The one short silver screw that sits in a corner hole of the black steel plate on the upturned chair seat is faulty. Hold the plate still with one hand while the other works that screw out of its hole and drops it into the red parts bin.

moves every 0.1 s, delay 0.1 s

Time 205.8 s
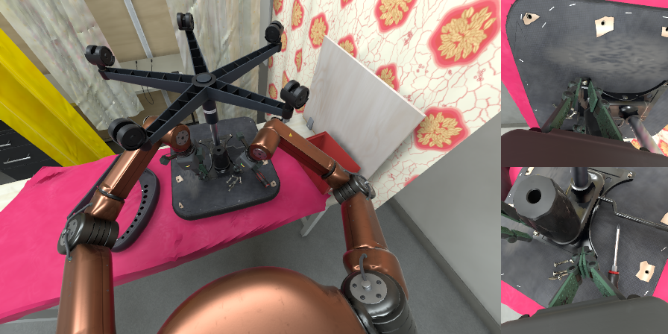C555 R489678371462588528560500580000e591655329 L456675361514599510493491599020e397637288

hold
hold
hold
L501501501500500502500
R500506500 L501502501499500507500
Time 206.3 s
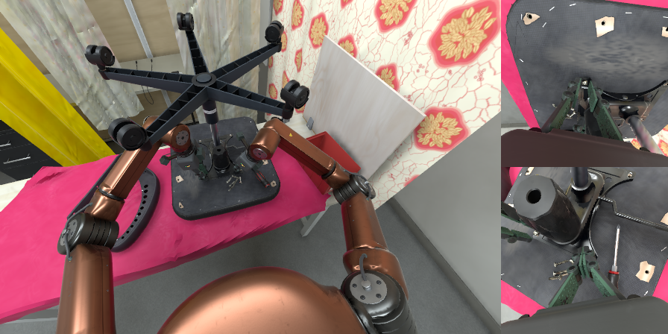C555 R489678371462588528560500580000e591655329 L456675361514599510493491599020e397637288

L503504501498500510500
L503505501498500512500
R500505500 L503505501499499509500e510486509
L501504501e504487505
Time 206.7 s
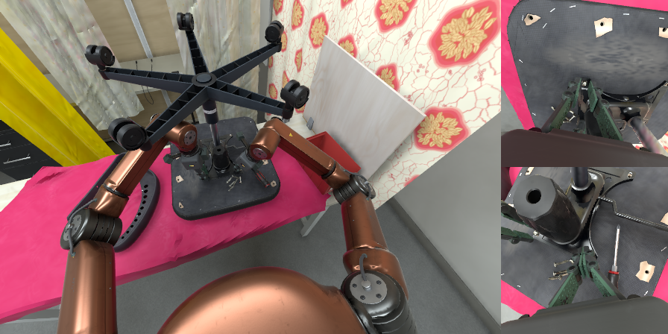C555 R489678371462588528560500580000e591655329 L457677361503600508494492600020e402633291

L500503501500500502500
hold
L500502500
L500502500
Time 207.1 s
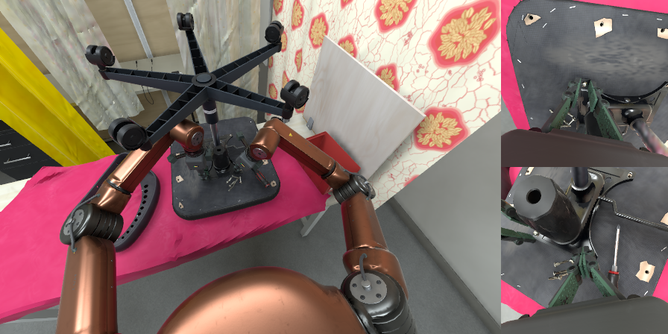C555 R489678371462588528560500580000e591655329 L457678361500600508494492600020e402631292

L499502500
L499502501
L500502501
L500502500
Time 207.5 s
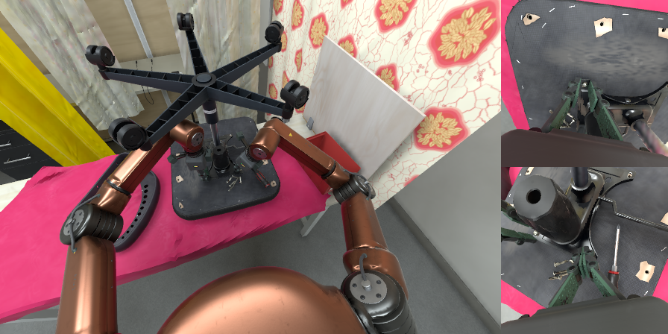C555 R489678371462588528560500580000e591655329 L457678361500600508494492600020e401632292

L500503500
hold
L500500500
hold
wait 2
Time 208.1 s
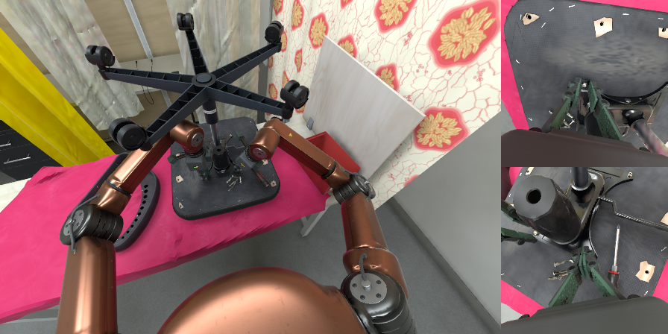C555 R489678371462588528560500580000e591655329 L457678361500600508494492600020e401632292

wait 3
L500499500
L500497500500503501500
L500496500500522502500
L500497500500544504500
L499498500500561505500
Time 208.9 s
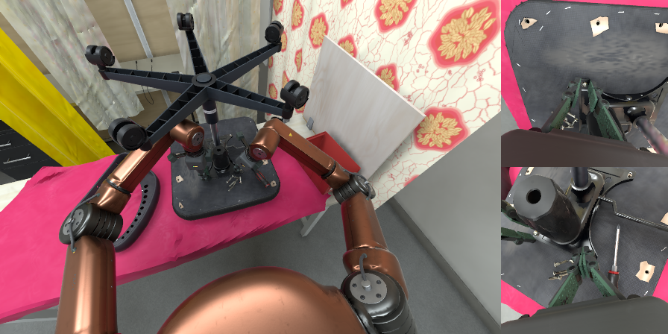C555 R489678371462588528560500580000e591655329 L457677361500600508514492599020e401630292

L500499500499568505500
L500499500500569505500e498493500
L500500500499570505500
L499501500500570506500
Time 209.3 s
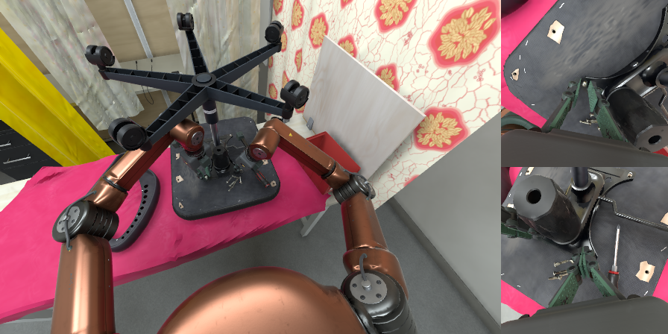C555 R489679371462588528560500580000e591655329 L457677361500600508580495560020e400627292

L499500500500570506500
L500500500500570505500
L500500500500567505500
L500503500500548504500
